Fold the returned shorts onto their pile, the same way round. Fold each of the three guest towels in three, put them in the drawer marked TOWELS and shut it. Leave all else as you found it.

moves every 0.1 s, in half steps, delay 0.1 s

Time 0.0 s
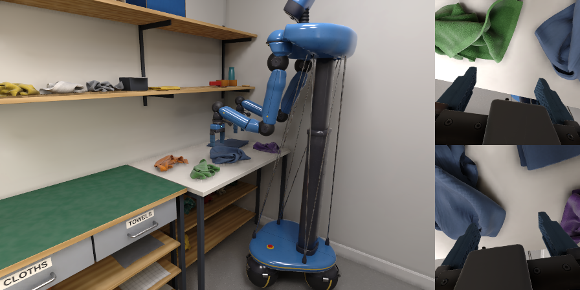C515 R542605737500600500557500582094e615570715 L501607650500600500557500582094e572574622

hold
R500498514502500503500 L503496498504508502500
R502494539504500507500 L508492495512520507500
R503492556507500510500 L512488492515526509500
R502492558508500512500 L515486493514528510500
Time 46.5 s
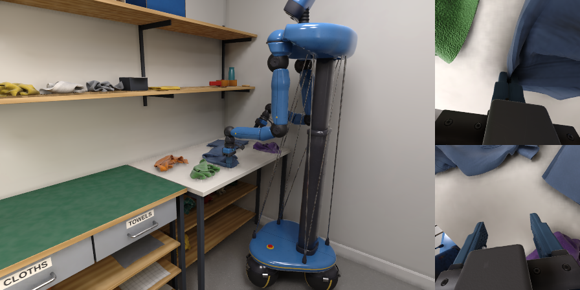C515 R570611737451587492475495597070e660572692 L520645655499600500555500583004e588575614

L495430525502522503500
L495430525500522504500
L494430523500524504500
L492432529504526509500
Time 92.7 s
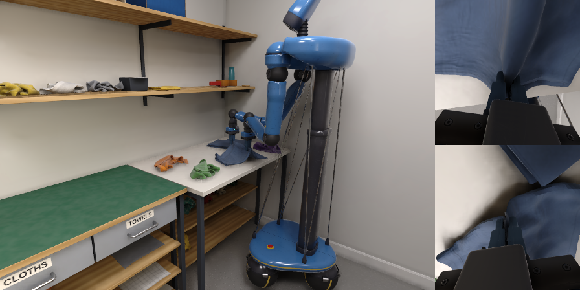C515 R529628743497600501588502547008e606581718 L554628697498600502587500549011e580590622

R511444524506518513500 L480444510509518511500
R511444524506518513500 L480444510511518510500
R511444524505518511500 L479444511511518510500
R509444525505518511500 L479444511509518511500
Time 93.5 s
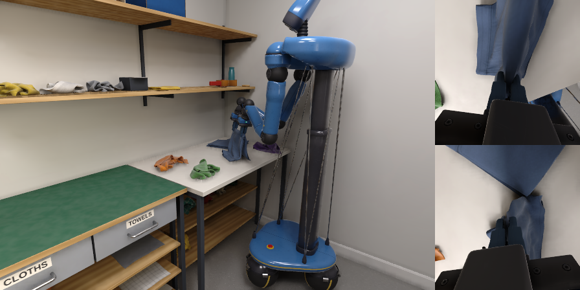C515 R533604754477597512595520522008e612583719 L544604703485597520597511523009e578589628

R514460529505522526500 L474460529514520522500
R514460529505522526500 L472460527514520522500
R512460530502520525500 L472458527514520522500
R512460530502520525500 L474458529514520522500
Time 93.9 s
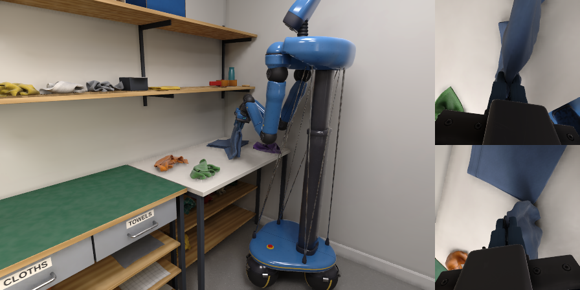C515 R536596761461590519592538508007e618585718 L538595709473591533596525509009e577589630

R513458532505522526500 L474458529514520522500
R515460531504522524500 L475458528514522522500
R513460532504520524500 L475458528514520522500
R511470538504516524500 L475468535514516522500
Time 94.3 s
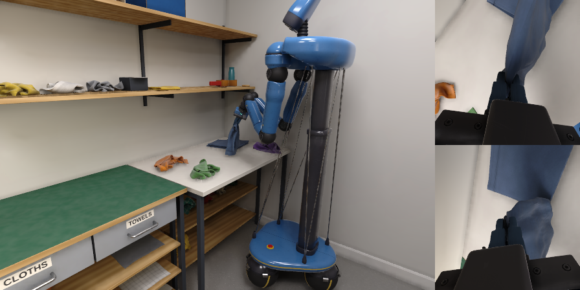C515 R539586767449581528583555494007e623587718 L532586716466582547591540497009e576589631

R508482542502514525500 L476480544512512523500
R508486545501512528500 L477486549511512524495
R506488546501512528500 L478486550511512524500
R506488546502512525500 L478484550514510525500
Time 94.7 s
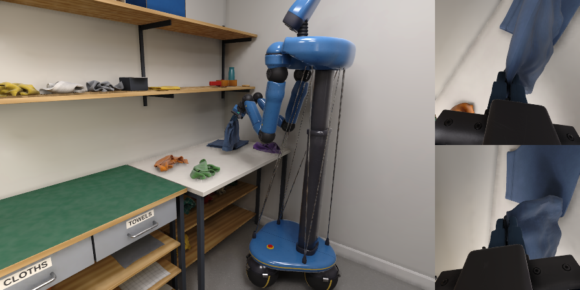C515 R541582776437569534570570487007e629588717 L526582727458570557582556492009e575588633

R508488545502512525500 L477484549514510525500
R507486543500512526500 L478486547512512523500
R507486541502512525500 L481486544511510521500
R506492527503508515500 L487490528509506513500
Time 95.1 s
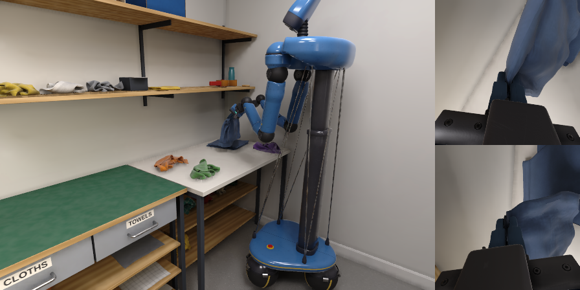C515 R542579785428556540554582482007e633589716 L522579738452557567571570491008e575588635

L495496508503502505500
hold
hold
hold
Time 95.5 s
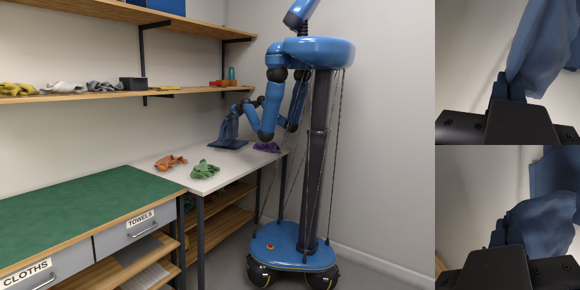C515 R543578788426553542550585481007e634589715 L520578741451553569567574491008e574588636

hold
hold
hold
hold
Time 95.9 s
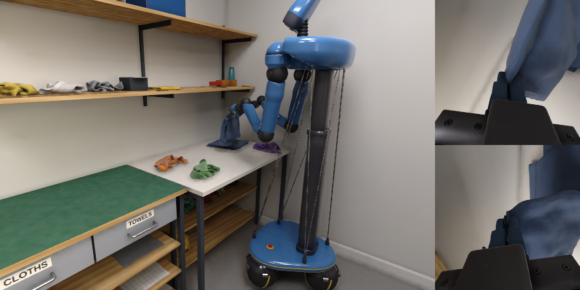C515 R543578788426553542550585481007e634589715 L520578741451553569567574491008e574588636

hold
hold
hold
hold
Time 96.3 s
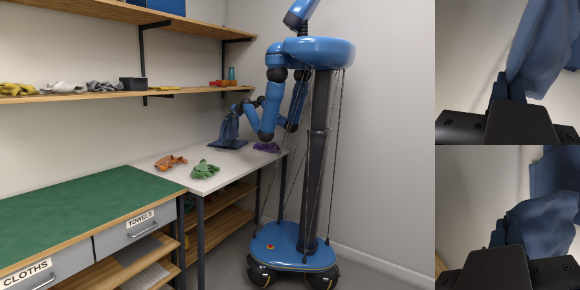C515 R543578788426553542550585481007e634589715 L520578741451553569567574491008e574588636

hold
hold
hold
hold
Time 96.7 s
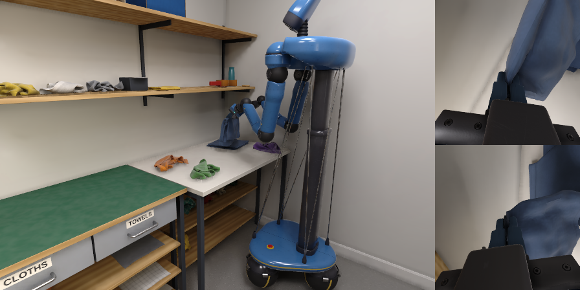C515 R543578788426553542550585481007e634589715 L520578741451553569567574491008e574588636

hold
hold
hold
hold
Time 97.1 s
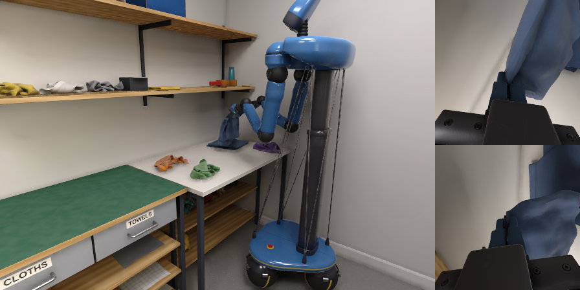C515 R543578788426553542550585481007e634589715 L520578741451553569567574491008e574588636

hold
hold
hold
hold
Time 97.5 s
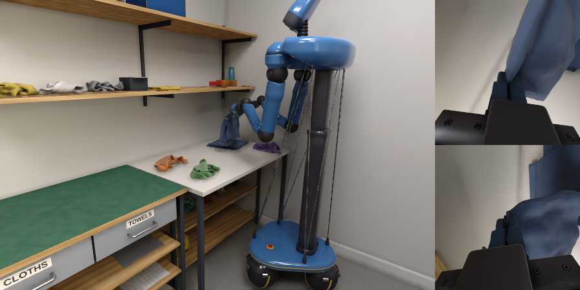C515 R543578788426553542550585481007e634589715 L520578741451553569567574491008e574588636

hold
hold
hold
hold
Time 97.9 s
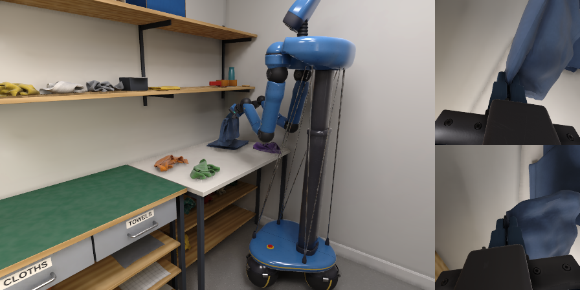C515 R543578788426553542550585481007e634589715 L520578741451553569567574491008e574588636

hold
hold
hold
hold
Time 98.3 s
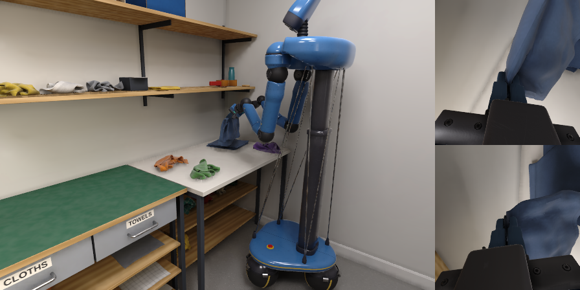C515 R543578788426553542550585481007e634589715 L520578741451553569567574491008e574588636

hold
hold
hold
hold
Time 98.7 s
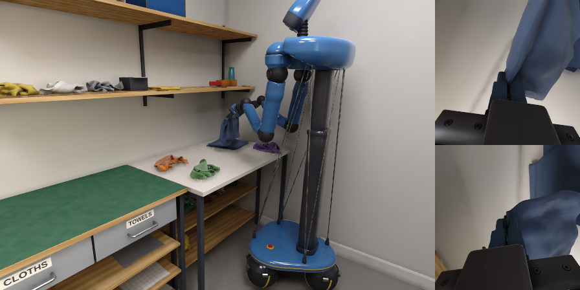C515 R543578788426553542550585481007e634589715 L520578741451553569567574491008e574588636

hold
hold
hold
hold
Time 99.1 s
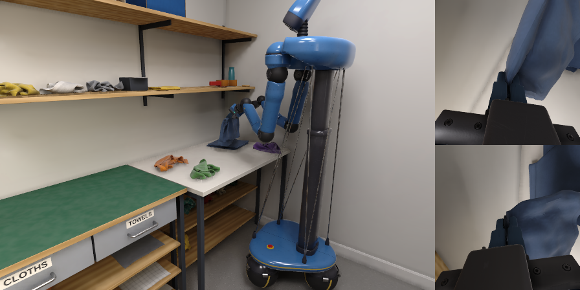C515 R543578788426553542550585481007e634589715 L520578741451553569567574491008e574588636

hold
hold
R493500526501502502500 L491500520499498503500
R485500550502502503500 L483500547498496508500
R483502561503502505500 L479500559499496510500
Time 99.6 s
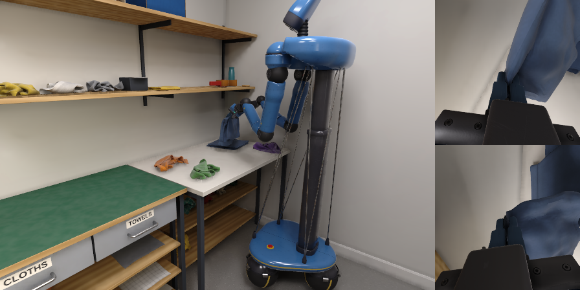C515 R541578791426552543549585481007e634589716 L519578744449553568566575491008e574587638

R483502561503502505500 L477500560499496510500
R483500561 L479498559499496510500
R482498557504502502500 L482498557499496510500
R482498557505504504500 L481498555499496510500
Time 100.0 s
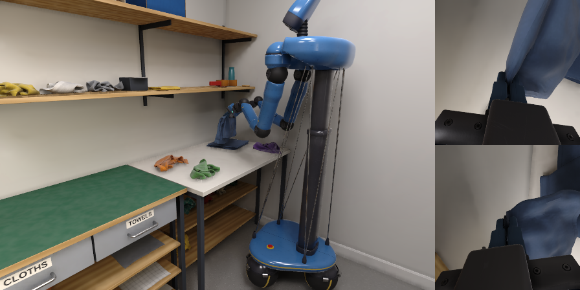C515 R537578804425549545546587482007e628587723 L514578758444549566560580492008e571584649

R482498557503502505500 L479498556499496510500
R484498556503502505500 L480498558498498508500
R485498558503502505500 L482500560498498508500
R482498557503502505500 L482500560499496510500
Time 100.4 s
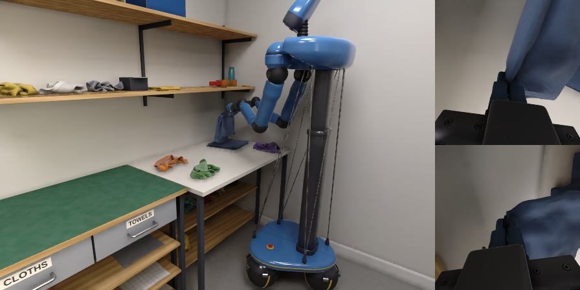C515 R533578817424545547543589484007e624584731 L510577771439546564554584492008e568578660

R484496556503502505500 L480498558499496510500
R484496553503502505500 L480496558499496510500
R483496551503502505500 L481498555499496510500
R475500538503502505500 L474502541500498507500
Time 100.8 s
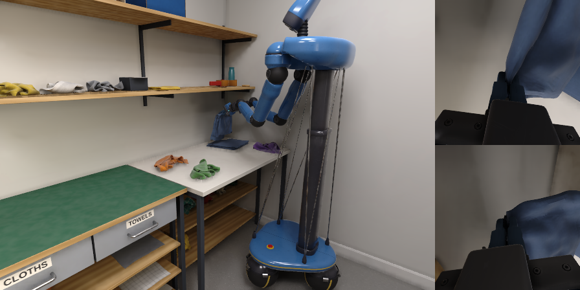C515 R529578829423541549539591485007e619580739 L505577784433542562548587492008e566571671

R469502525503502505500 L469502525503500505500
R463502517503500505500 L464502518505500504500
R462500515503500505500 L462504515505500504500
R465502516503500505500 L463502517505500504500
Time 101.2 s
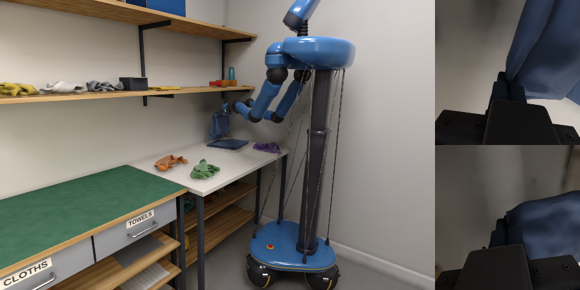C515 R522579836422538550536592487007e615577744 L498578790432538562544589494008e563565677

R466502517503500505500 L466502517505500504500
R467502519503500505500 L467502519505500504500
R465502520504500507500 L467502519503500505500
R464502518 L464502518503500505500
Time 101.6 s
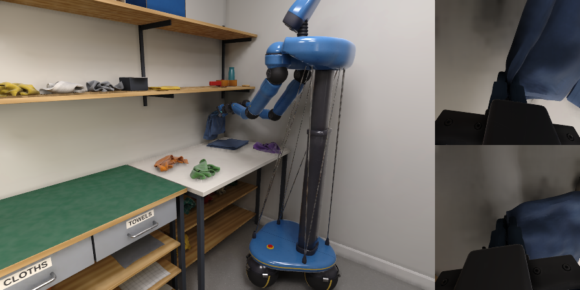C515 R514580840421534551533594489007e610573748 L490579795431534563542591497008e559559681

R467502515503500505500 L465502516505500504500
R481500508 L479500509
L496498500501500502500
hold
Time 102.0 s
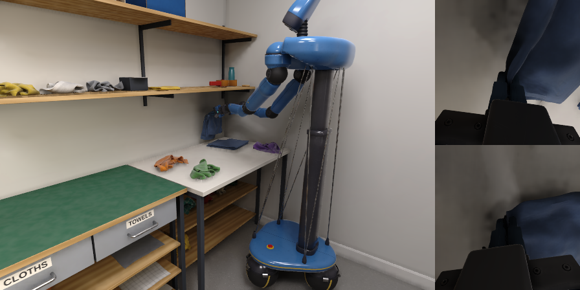C515 R508581843420531552530595491007e606569751 L484580798430532564540592499008e555552686

R503496498
hold
hold
L502498499
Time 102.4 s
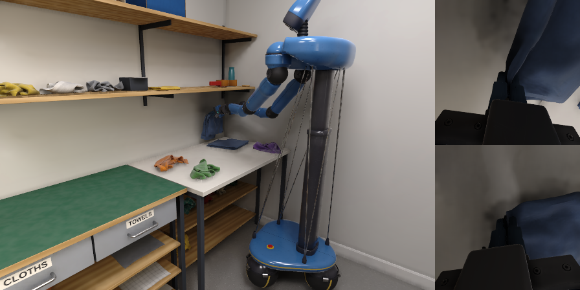C515 R508580843420531552530595491007e606569751 L484580797430531564540592499008e555553686

R499496498
hold
R502496499
hold
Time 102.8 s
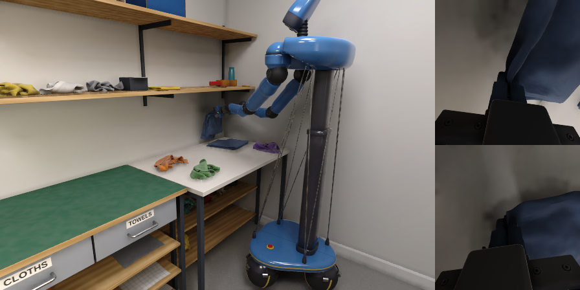C515 R508580843420531552530595491007e606569751 L484580798430531564540592499008e555553686

hold
hold
hold
hold
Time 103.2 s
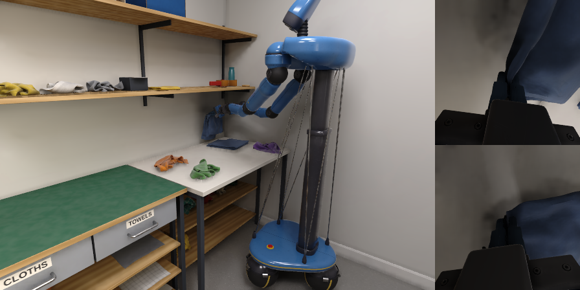C515 R508580843420531552530595491007e606569751 L484580798430531564540592499008e555553686

hold
hold
hold
hold
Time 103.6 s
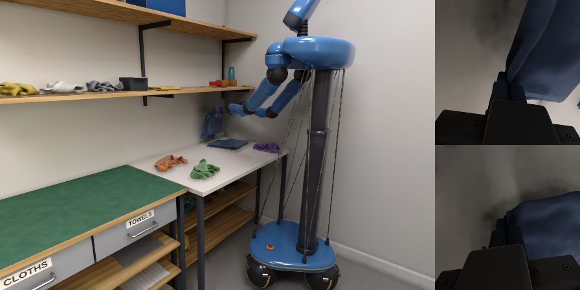C515 R508580843420531552530595491007e606569751 L484580798430531564540592499008e555553686

hold
hold
hold
hold
